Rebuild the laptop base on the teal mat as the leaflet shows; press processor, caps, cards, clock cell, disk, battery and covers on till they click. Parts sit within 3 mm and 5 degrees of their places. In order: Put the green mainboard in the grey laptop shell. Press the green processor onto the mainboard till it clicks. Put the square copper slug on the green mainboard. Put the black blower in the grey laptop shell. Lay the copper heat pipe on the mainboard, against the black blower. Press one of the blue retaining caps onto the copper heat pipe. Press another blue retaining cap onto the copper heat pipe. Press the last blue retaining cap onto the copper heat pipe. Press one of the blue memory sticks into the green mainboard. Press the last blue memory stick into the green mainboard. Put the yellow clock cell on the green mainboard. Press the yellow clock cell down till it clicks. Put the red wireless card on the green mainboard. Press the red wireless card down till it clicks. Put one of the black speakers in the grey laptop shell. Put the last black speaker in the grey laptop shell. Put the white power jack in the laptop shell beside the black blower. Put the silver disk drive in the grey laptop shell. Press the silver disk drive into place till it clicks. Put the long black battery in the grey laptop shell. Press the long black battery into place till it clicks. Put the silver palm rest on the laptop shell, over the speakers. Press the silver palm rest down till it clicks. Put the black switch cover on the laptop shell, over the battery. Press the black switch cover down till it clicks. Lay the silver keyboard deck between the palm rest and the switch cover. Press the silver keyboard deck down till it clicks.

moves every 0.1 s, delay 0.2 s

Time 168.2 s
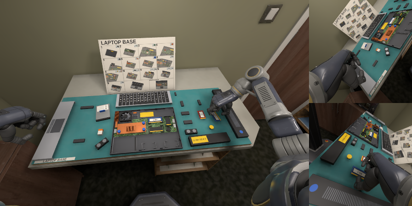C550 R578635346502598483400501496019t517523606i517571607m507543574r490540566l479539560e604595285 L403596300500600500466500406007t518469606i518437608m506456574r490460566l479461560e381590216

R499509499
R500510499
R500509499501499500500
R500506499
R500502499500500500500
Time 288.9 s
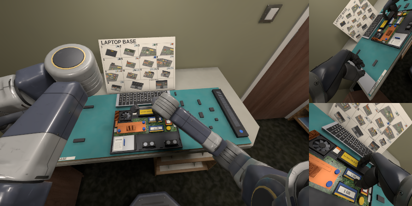C550 R502629344500600501491499600054t515516624i525582626m506587629r490541566l479539560e567617291 L403596300500600500466500406007t515464624i523442625m506442625r490460566l479461559e456544310

R500483497m500491497
R500491498i499499500m500495498
hold
hold
hold
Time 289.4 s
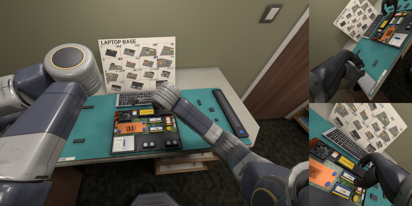C550 R502621344500600500490500600048t515515624i524578625m506578625r490541566l479539560e565614296 L403596300500600500466500406007t515464624i523442625m506442625r490460566l479461559e456544310

R500500499
hold
R500501500t500498500i500502500m500502500
R499503502
R496506505
R493509509
R491511511
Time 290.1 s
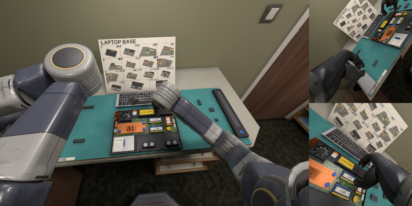C550 R501622345500600500491500600051t514514624i524580625m506580625r490541566l479539560e565614296 L403596300500600500466500406007t515464624i523442625m506442625r490460566l479461559e456544310

R491512511500500500500
R493510509
R495507506
R497503503
hold
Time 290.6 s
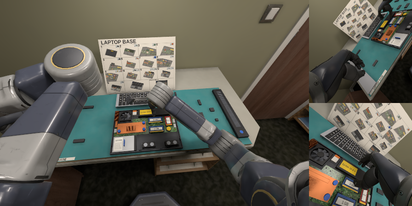C550 R497628350501600500490501600051t514514624i524580625m506580625r490541566l479539560e562613296 L403596300500600500466500406007t515464624i523442625m506442625r490460566l479461559e456544309

R501500500
hold
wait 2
R500502499
R500506499499500500500
R501510499
